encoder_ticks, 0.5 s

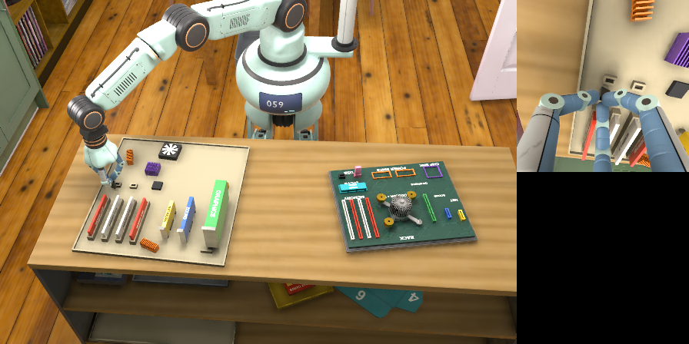R joints 43 66 44 3 66 -115, 504 -474 53, 1 0 -100, 33 94 0, 4, tips 0 -14 143, 7 3 140, -7 4 140. Torso joints 320. Base. Camera 1474 85 1176, -67 -9 -74, -8 100 -4
2538,2802,2550,2086,2801,743,4,0,-14,143,7,3,140,-7,4,140,320,0,0,2048

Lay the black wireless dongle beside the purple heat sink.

2536,2818,2537,2086,2801,744,41,0,-21,147,28,17,150,-29,17,150,319,0,0,2048
